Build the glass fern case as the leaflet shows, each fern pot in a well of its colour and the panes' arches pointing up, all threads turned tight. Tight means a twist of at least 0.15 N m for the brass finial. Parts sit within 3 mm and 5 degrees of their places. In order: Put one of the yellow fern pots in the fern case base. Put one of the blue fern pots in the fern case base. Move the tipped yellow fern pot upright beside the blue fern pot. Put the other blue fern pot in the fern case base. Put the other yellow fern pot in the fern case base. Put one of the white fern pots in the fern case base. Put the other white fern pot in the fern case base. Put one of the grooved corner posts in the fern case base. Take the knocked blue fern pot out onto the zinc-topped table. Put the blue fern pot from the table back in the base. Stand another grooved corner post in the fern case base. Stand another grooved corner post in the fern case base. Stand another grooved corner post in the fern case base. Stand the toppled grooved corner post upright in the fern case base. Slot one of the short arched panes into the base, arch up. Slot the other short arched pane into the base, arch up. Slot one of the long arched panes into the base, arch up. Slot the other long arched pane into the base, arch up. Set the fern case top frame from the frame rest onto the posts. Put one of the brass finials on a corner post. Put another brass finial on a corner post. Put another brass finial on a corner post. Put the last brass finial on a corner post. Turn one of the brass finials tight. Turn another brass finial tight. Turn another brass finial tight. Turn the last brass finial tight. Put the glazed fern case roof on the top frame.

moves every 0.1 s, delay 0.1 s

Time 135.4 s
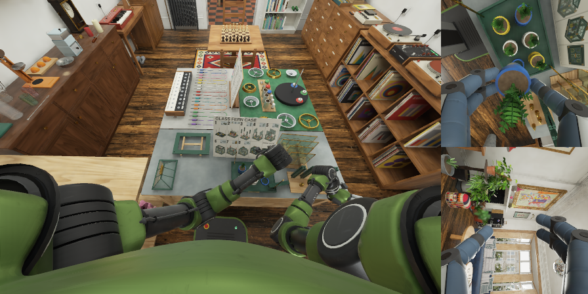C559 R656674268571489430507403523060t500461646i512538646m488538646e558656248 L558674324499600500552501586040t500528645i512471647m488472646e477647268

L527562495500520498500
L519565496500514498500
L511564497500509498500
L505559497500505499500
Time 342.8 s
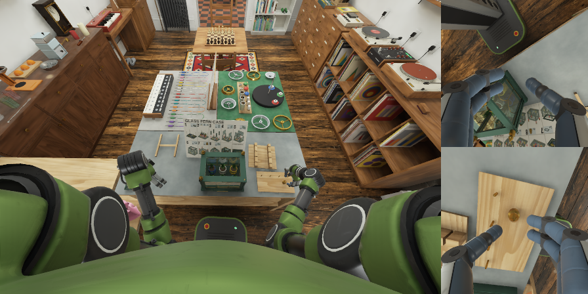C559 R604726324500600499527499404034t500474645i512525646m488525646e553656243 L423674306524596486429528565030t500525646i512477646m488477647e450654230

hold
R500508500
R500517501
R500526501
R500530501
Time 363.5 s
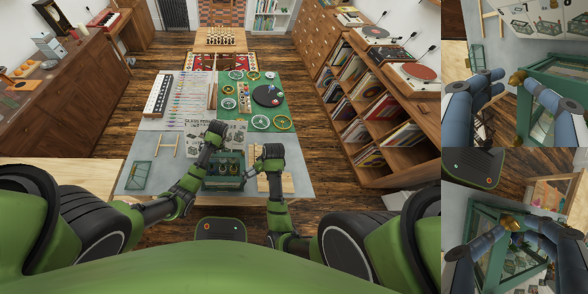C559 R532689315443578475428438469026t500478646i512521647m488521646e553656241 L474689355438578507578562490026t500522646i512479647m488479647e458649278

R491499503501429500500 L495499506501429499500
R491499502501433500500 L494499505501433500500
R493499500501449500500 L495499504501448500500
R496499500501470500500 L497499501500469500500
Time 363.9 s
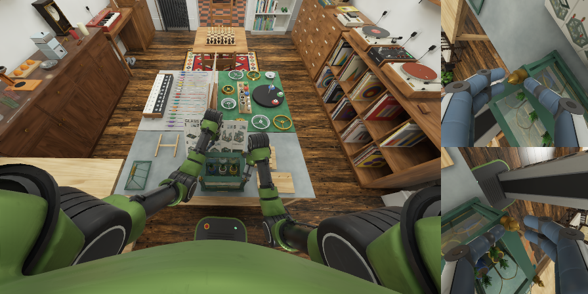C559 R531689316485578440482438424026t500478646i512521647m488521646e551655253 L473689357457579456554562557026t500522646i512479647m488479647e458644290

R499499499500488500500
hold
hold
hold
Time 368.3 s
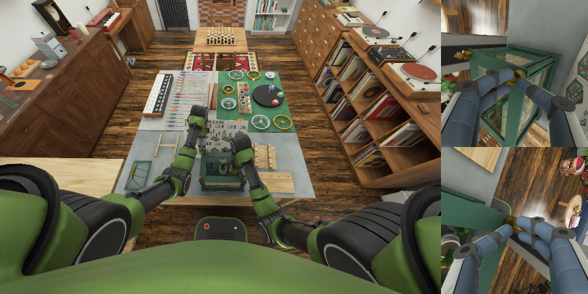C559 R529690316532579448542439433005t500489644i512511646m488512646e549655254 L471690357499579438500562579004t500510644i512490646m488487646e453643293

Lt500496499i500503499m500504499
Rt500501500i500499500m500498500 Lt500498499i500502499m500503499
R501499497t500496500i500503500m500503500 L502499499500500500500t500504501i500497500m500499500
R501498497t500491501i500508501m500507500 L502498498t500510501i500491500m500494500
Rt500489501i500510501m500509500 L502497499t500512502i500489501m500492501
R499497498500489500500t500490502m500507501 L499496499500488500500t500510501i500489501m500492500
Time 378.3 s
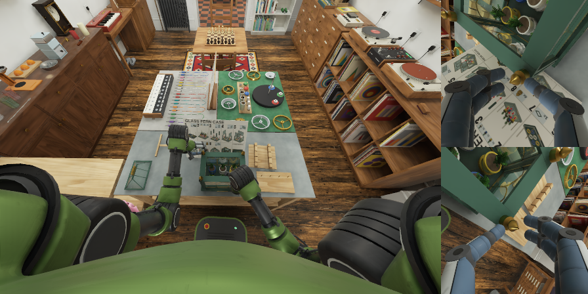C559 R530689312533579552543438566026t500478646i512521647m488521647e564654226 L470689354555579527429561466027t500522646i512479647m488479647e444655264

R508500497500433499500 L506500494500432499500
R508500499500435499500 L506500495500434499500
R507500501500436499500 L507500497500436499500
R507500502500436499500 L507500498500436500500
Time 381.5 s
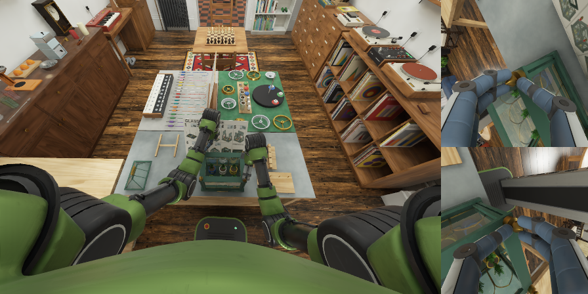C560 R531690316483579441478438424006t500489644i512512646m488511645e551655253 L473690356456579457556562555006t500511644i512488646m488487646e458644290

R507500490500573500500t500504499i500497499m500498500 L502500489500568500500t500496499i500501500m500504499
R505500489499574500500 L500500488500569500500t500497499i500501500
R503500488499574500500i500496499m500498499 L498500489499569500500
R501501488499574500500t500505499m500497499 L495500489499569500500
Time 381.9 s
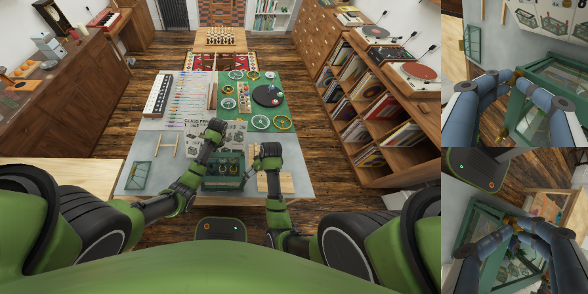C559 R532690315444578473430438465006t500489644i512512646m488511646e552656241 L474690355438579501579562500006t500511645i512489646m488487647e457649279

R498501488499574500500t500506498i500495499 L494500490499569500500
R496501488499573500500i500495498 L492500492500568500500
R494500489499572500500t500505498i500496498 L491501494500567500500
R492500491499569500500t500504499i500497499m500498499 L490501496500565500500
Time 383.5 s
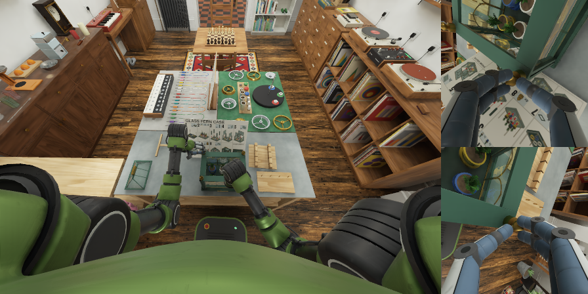C559 R529690313557579523573438531005t500489645i512512646m488511646e560655235 L469691355561578508422562489006t500511644i512489646m488487646e445654266

R502500510501574501500m500499499 L504500510501569500500
R505500509500574501500i500498499 L507500509501569500500
R507500508500574500500t500502499 L508500507501569500500
R508500506500570500500 L510500506501569500500
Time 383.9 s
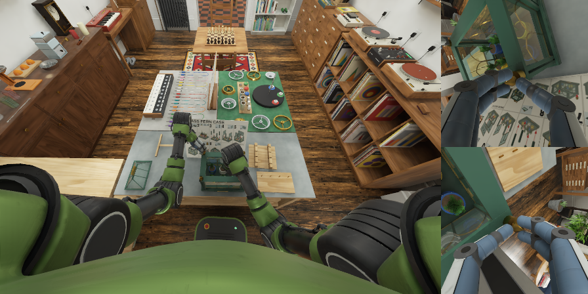C559 R529690315555579472571439465005t500489644i512512646m488511646e550656248 L470691356549578461438562548006t500511644i512489646m488487647e446649282

R507500503501550499500t500504499i500497499 L511500503501569499500
R504500500501527499500 L511500501501566499500
L508500500501547499500
L505500499501526500500
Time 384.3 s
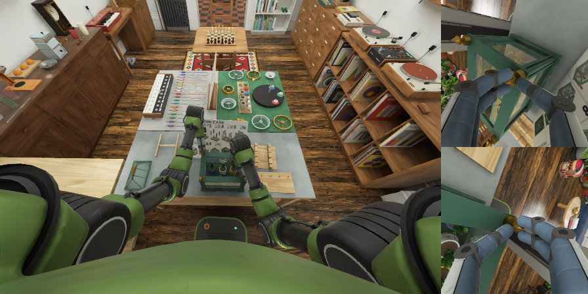C560 R529690315532579447542438433005t500490645i512512646m488511646e549655254 L471691357508578438490562578006t500511644i512489646m488487646e451644292

R501500497500500500500 L502500498
hold
Rm500498499
hold
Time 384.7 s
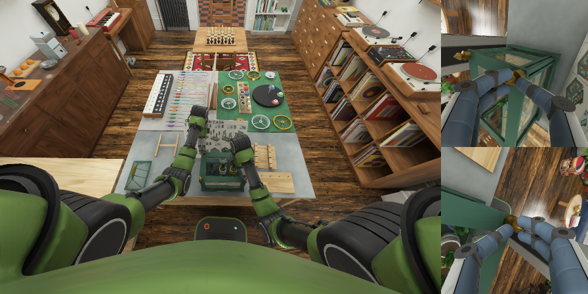C560 R529690316532579447541439433005t500489645i512512646m488511646e549655254 L471691357499579438501562579006t500511644i512489646m488487646e453643293

Rt500503499m500499500 Lt500498500i500501500m500503499
R501499497t500497500i500502500m500503501 L500499498t500503500i500497500m500499499
Rt500491501i500507500m500508501 L500498498t500509501i500492501m500494500
R501497497t500489501i500509500m500509501 L500497498t500511501i500491501m500492500
R499497497500489500500t500489501i500508500 L499496498500489500500t500509501i500492501m500492501
R497496496500470500500t500492500m500504500 L496495498500470500500i500496500
R495496495500451500500t500497500 L493496498500450500500m500498500
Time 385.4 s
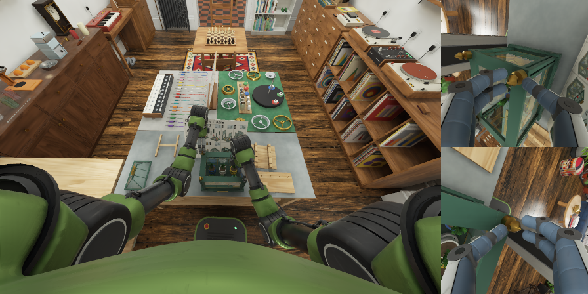C559 R529690315532579447541438433020t500481645i512518646m488518647e548655254 L471690357499579438500562579020t500519645i512482647m488482646e453643293

R495497492501437500500t500501500 L491497496500437500500
R495498490501431500500 L491499494500431500500
R497499489500429500500t500501500 L493499492500429500500
R500499489500428500500i500499500 L495499491500428500500
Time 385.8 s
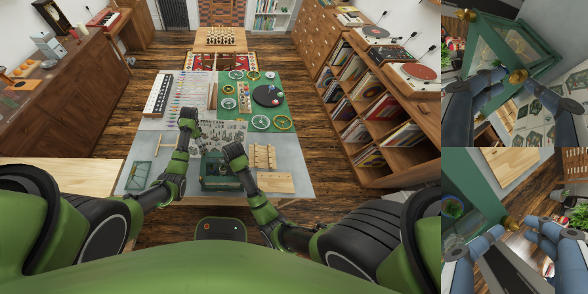C560 R528689314555579472570439464027t500477645i512522646m488521647e550656247 L470689357532579447459562567026t500522646i512479647m488479646e448647287

R503500490500428500500 L498499490500428500500
R505500491500428500500 L499499490500428500500
R506500492500428500500 L501500490499428500500
R506500493500429500500 L502500491499429500500
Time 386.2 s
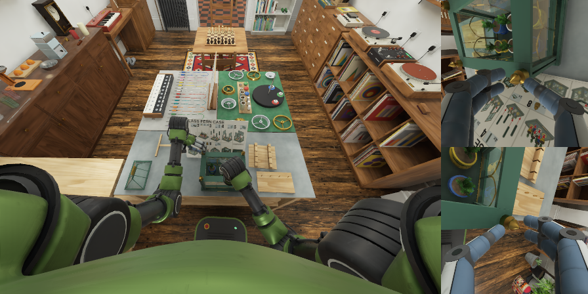C559 R529689312555579528571438535026t500478645i512521646m488521647e559655235 L469689355561579494422562508026t500522646i512479647m488479646e445653272

R507500494500429500500 L504500491500430500500
R508500496500431500500 L505500492500431500500
R508500497500433499500 L506499493500433500500
R508500498500436499500 L506499495500435500500
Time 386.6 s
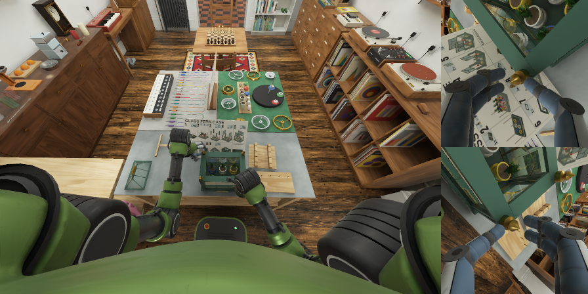C559 R530689312517579559523439575026t500478645i512521646m488521647e567652219 L470689354546579540440561448026t500522646i512479647m488479646e444655257

R507500500500437499500 L506500496500437500500
R507500502500437500500 L507500498500437500500
R506500504500436500500 L507500500500436499500
R506500505500435500500 L508500501500436499500
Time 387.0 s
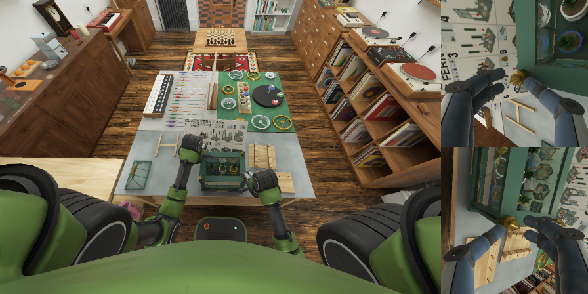C559 R532689312473579556467438571026t500478645i512521646m488521647e561650212 L471689353506579561490561422026t500522646i512479647m488479646e445656253

R505500506501433499500 L507500502500436499500
R504500507501431499500 L507500503500437500500
R502499507501429499500 L505499502500450500500
R501499508500428499500 L503499500500470500500
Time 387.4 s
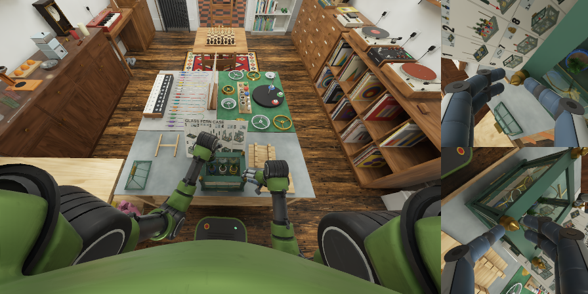C559 R533689314442578523427438529026t500478645i512521646m488521647e554654222 L473689354464579550546562436026t500522646i512479647m488479646e449655261

R499499507500430499500
R497499506500433499500
R496499504500449500500
R497499502500469500500
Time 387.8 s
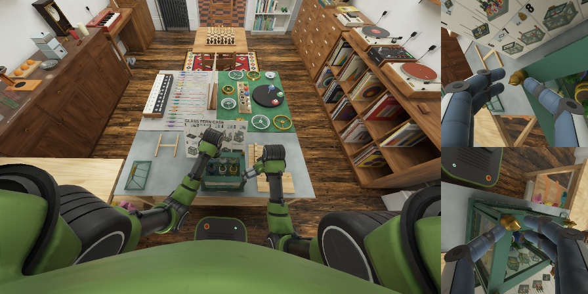C559 R533689315444579474429438467026t500478645i512521646m488521647e553656239 L473689353452579539561562450026t500522646i512479647m488479646e452654265

R499499500
hold
hold
hold
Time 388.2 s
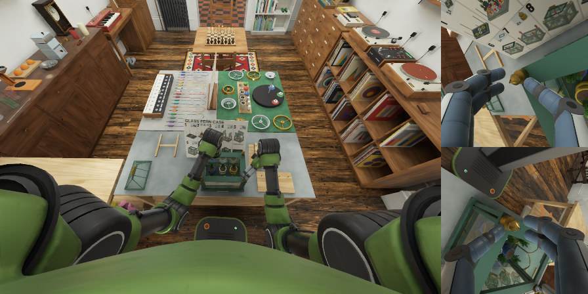C559 R532689315453578460440438449026t500478645i512521646m488521647e553656245 L473689353452579539561561450026t500522646i512479647m488479646e452654265

R500502499t500505500i500496500m500495500 L500502499t500495500i500505500m500505500
R500504499i500491500 L500504500m500510500
R499505498t500505500i500496500m500495500 L500505500t500495500i500505500m500505500
R500504498501502500500t500505500i500496500m500495500 L499504499500501500500t500495500i500505500m500505500
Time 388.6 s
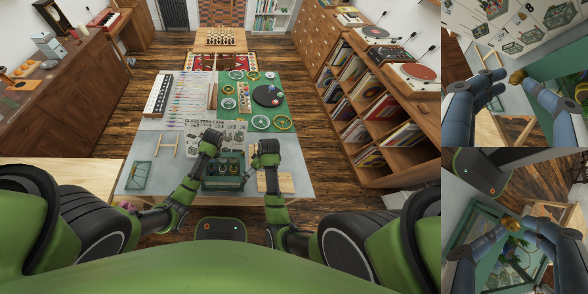C559 R532689316453579460440438449022t500480645i512519646m488519647e553656245 L473689354452579539561562450022t500520646i512481647m488480646e452654265

R500502497501511500500t500505500i500497500m500495500 L498502498500511500500t500495500i500505500m500503500
R502501496500524500500t500502499i500498499m500498499 L497501496500524500500t500494498i500504499m500505499
R502500493500543500500t500504498i500497499m500498499 L494500495500543500500i500503498m500505498
R501500491500558500500t500505498i500495499m500495498 L491501495500558500500t500493497i500504498m500507498
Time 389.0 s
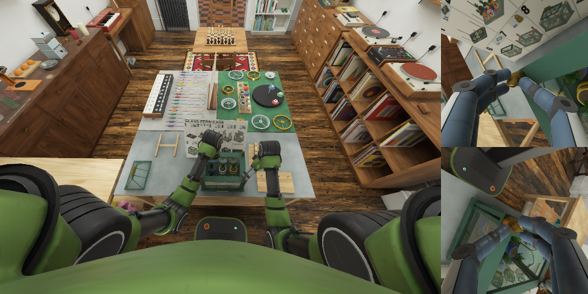C559 R532691315451579463437438453012t500485646i512514646m488514647e553656242 L473691353455579542558561446012t500515646i512487647m488486647e450654263

R500500489500567500500t500505498 L489501496500568500500t500493498i500504499m500508498
R499500489500570500500t500505499i500496499 L488501498500571500500m500507498
R497501490499571500500t500503499i500498499m500497499 L489501501500571500500t500496499i500500501m500505498
R495501491499570500500i500499500 L489501503501571500500i500499500
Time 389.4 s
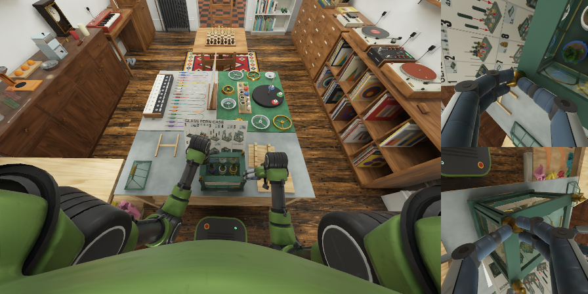C559 R533690314438579501421438500006t500488644i512510646m488512646e553655227 L472691353489579560514561422007t500513644i512491645m488487647e445656254

R493501492499568501500 L490501505501569500500
R493501494500566501500 L491501507501567500500
R492501496500565501500 L493501508501565501500m500505499
R492501497500564501500 L495501509501565501500
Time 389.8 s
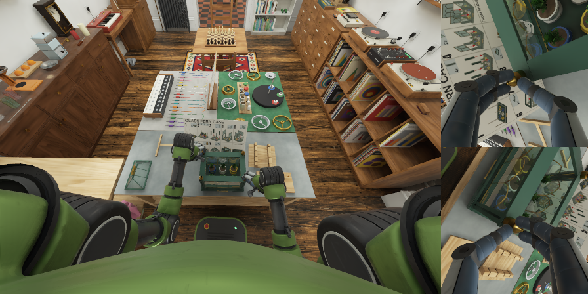C559 R532691313457579545445438557006t500488644i512510646m488513646e558651213 L470691354537579550454562436007t500513645i512491645m488487646e444656256

R491500499500564501500t500502500 L497501510501565501500
R491500500500565501500i500498499 L499501511500566501500
R491501502500566501500 L501501511500567500500
R492501504500569501500 L503501511500569500500
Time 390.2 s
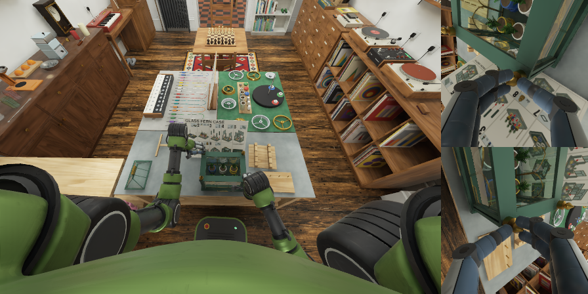C559 R531691312505578562505438578006t500488644i512510646m488512646e567651216 L469691355561579506422562491006t500512644i512490645m488488647e444654270

R493501506500571501500 L505501510501572500500
R494501507500573501500 L507501509501573500500
R496501508500574501500m500497499 L509500507501574500500
R498501509501574501500 L510500504501574500500i500503500
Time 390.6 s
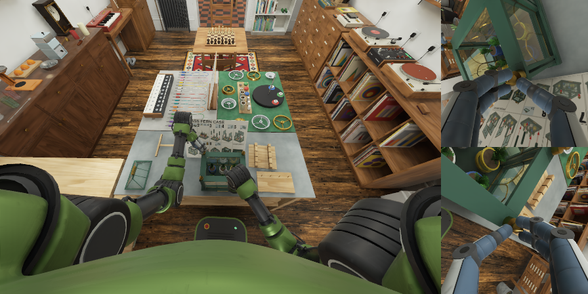C559 R529691312548578539560438551006t500489644i512510646m488512646e562655231 L470691357547578459440562550005t500511644i512488646m488489646e447648286

R500501509501574501500 L510500502501570500500t500497499i500504499m500504498
R502501508501573501500 L508500500501550500500m500504498
R504501508501574501500t500502499 L504500499501527500500t500498500i500504499m500504499
R506501507501574500500
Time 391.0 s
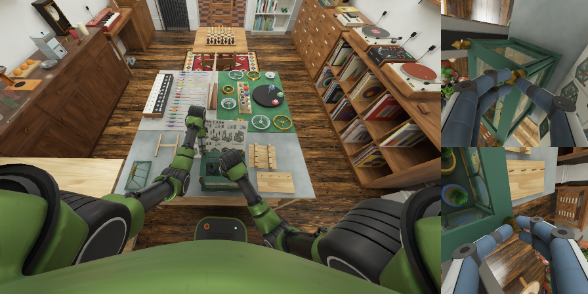C559 R528691314562579497579438497006t500489644i512510646m488512646e551656245 L471691357508578438489562578005t500511644i512487646m488489646e453643293

R507501505500570500500 Li500505498m500503499
R505501502500550500500m500496499 Lt500498499
R503501499500528500500i500501501
Rm500495498
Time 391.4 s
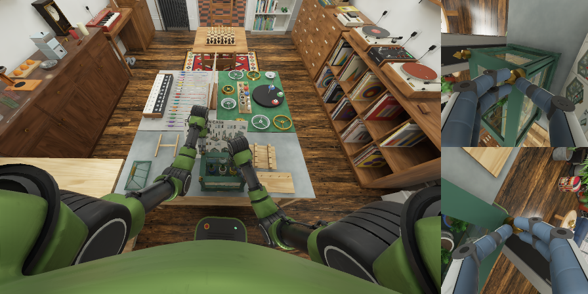C560 R529690316536579450547439437005t500489644i512508644m488513646e548655253 L471691357499579438500562579005t500510644i512486647m488490646e453643293

Ri500503502m500494498
Li500506498
Ri500504502
R499501497t500501500i500502501m500497499 L499500498t500499500i500503499m500501500
R499500497t500499500i500499500m500501500 L499499498t500501500i500499500m500501500
R499499497t500498500i500502500m500502500 L499498498t500502500i500498500m500498500
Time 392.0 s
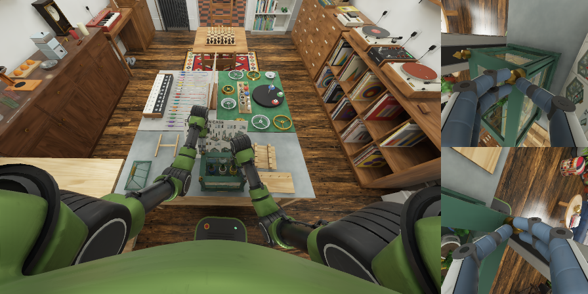C560 R529690316532579448541439432005t500488644i512507644m488514647e548655254 L471691357499579438500562579005t500511644i512486647m488490646e453643293

R499498497t500497500i500503500m500503500 L499497498t500503500i500497500m500497500
R498497496503492503500t500496500i500505500m500504500 L498496497504492500500t500504500i500496500m500495500
R498495494510479508500t500494501i500511502m500506500 L496495496512479501500t500508501i500493500m500491501
R498496491516465514500t500494501i500515503 L495496493521464504500t500508501i500495500
R499498490519455520500t500495501i500515504 L495499491527454508500m500494500
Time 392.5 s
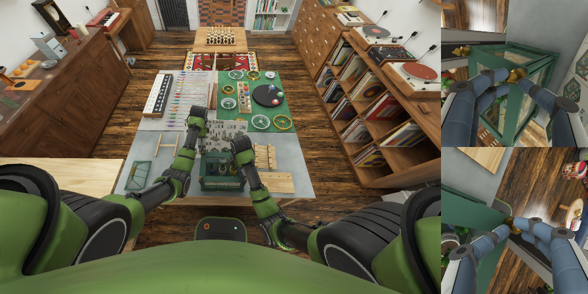C560 R529690315533582453548442434012t500484644i512509643m488518647e549655251 L471690357504581442494558581014t500515644i512482647m488485646e452644290

R502502490518451524500t500496501i500507502 L498502490528449512500t500504501m500497500
R505505493515449528500i500502501 L500505492527448516500
R506508496511451529500 L503507494524449519500
R506509499507454529500 L503509496520452521500
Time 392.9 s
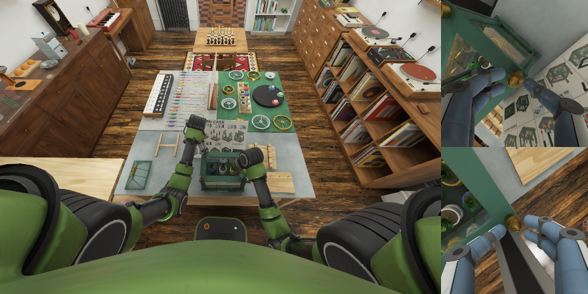C559 R530690314526596487588471463025t500479645i512521647m488521647e556656236 L471691356516596476443529577025t500522645i512479647m488480646e451652275

R503508500504463523500 L503508498514462518500
L501505499508477512500
R499501499501490506500
L499500498
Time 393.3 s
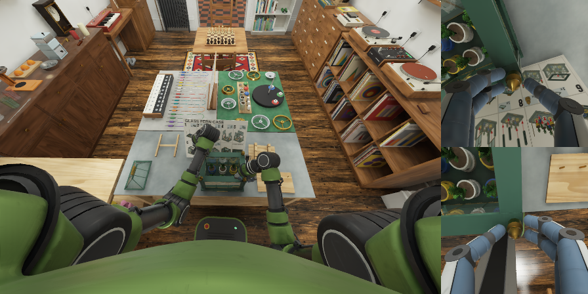C559 R530693314502600500600498503026t500478645i512521647m488521647e554655230 L471693356503600498412503547026t500522646i512479647m488480646e452653270

hold
hold
hold
hold
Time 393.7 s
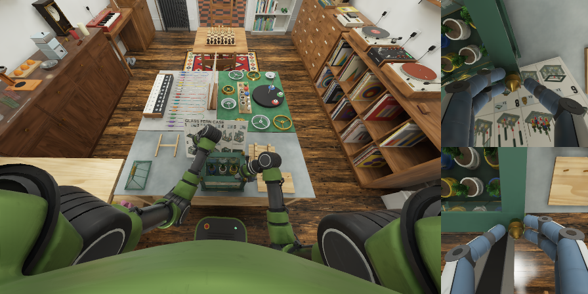C559 R530693314499600501600500507026t500478645i512521647m488521647e554655230 L471693355500600500410500543026t500522646i512479647m488480646e453653270

R501501500
L500500499
hold
hold
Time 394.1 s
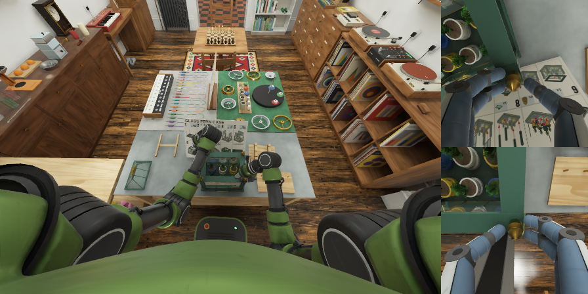C559 R530694314500600500600500507026t500478645i512521647m488521647e554655230 L471694355500600500410500543026t500522646i512479647m488480646e453653270

Rt500504500i500496500m500496500 L500500498t500495500i500505500m500504500
R500500500499500500500t500505500i500495500m500495500 L500500497
Rt500505500i500495500m500495500 L501500497t500494500i500505500m500505500
R501500500t500501500i500495500m500495500 L501500498t500494500i500506500m500505500
Ri500495500m500495500 Lt500500499i500505500m500505500
